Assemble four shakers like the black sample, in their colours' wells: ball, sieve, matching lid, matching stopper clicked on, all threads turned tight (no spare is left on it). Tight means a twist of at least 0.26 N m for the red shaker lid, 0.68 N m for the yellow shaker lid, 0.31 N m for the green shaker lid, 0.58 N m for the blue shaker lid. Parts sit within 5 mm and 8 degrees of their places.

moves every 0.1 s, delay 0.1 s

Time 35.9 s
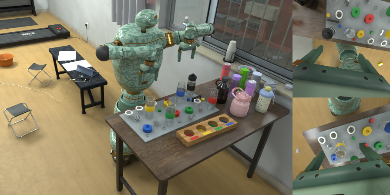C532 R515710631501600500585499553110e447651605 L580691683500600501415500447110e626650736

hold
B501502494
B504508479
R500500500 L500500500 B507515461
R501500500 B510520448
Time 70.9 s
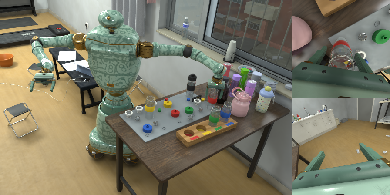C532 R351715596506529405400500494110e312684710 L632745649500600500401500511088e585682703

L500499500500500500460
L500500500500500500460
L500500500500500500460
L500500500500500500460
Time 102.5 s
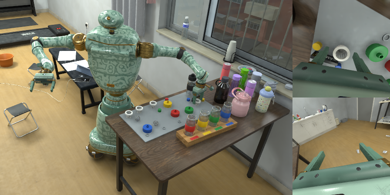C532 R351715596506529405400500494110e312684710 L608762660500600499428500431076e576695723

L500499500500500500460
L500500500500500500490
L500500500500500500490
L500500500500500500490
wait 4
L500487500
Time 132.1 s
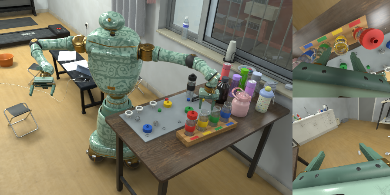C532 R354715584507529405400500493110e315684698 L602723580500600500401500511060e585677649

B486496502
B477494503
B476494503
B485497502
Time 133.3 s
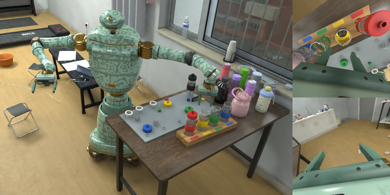C532 R355715593508529405400500492110e314684706 L602723590500600500401500511060e585677660

L473483511
L459498516
L450509520
L448513521
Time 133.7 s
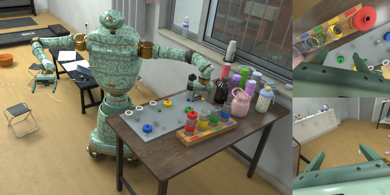C532 R355715593508529405400500492110e314684706 L592718594501600499401501511076e587676665

L447515521
L447516520
L447516520
L447516521
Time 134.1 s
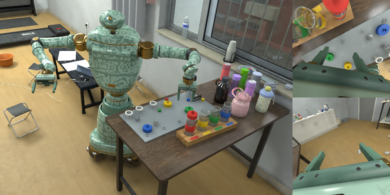C532 R355715593508529405400500492110e314684706 L570724602501600499401501511076e588675671

L448515521
L447516521
L447516520
L446516520
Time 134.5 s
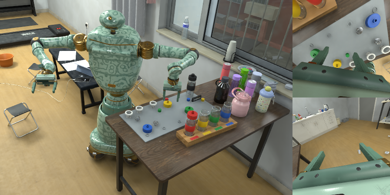C532 R355715593508529405400500492110e314684706 L546731611501600500401501511076e588676669

L446516520
L447515520
L447515521e485512464
L447516521e481512460
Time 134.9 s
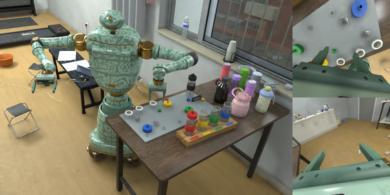C532 R355715593508529405400500492110e314684706 L527737618500600500401501511076e585680660

L449515519500500500500
L455515518
L469519512
L485521506
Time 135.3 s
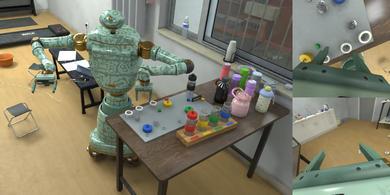C532 R355715593508529405400500492110e314684706 L506743626501600500401501510076e576686643

L496514502
hold
hold
hold
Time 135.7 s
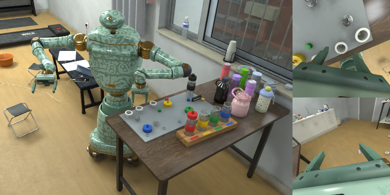C532 R355715593508529405400500492110e314684706 L502749627500600500401500510076e573689639

L500509502
L500518504
L500524504
L500525502
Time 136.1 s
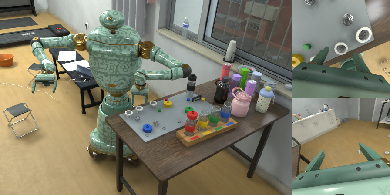C532 R355715593508529405400500492110e314684706 L502753628500600500401500510076e573691640

L500521501
L501515500
L500508501
hold
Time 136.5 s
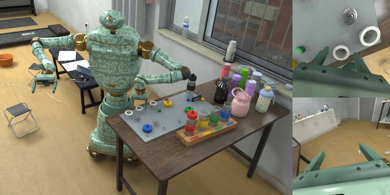C532 R355715593508529405400500492110e314684706 L502762628500600500401500511076e572695641

L500500500
hold
L500500500500500500460
L500499501500500500460
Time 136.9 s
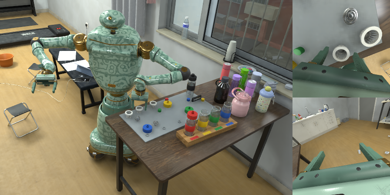C532 R355715593508529405400500492110e314684706 L502762628500600500401500511076e572696641

L500499501500500500460
L500499500500500500460
L500500500500500500490
L500500500500500500490
L500500500500500500490
hold
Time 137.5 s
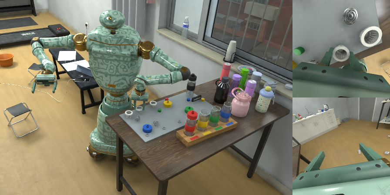C532 R355715593508529405400500492110e314684706 L502762628500600500401500511048e572696641

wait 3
L500486501
L500473501
L501468501
L501473500500500500500
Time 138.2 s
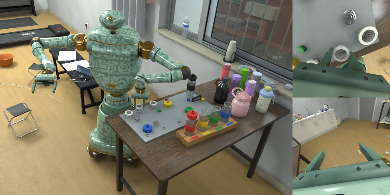C532 R355715593508529405400500492110e314684706 L502757628500600500401500511048e573693640

L500483500
hold
hold
hold
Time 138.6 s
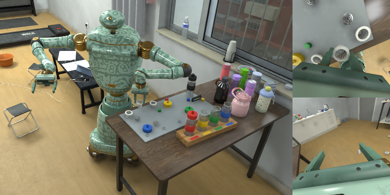C532 R355715593508529405400500492110e314684706 L502750628500600500401500511048e573690640

B502501500
B507503500
B513505500
B518507499
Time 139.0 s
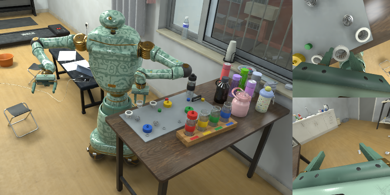C532 R355714591508529405400500492110e314684705 L503750626500600500401500511048e573690639

B519508499
B517507500
B512505500
hold
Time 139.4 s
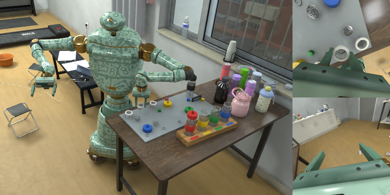C532 R357715583508529405400500492110e316684697 L504750618500600500401500511048e575690631

hold
hold
hold
hold
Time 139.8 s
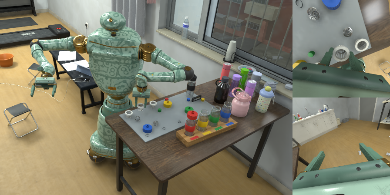C532 R357715583508529405400500492110e316684696 L504750618500600500401500511048e575690630

hold
hold
L511495496
L523490491
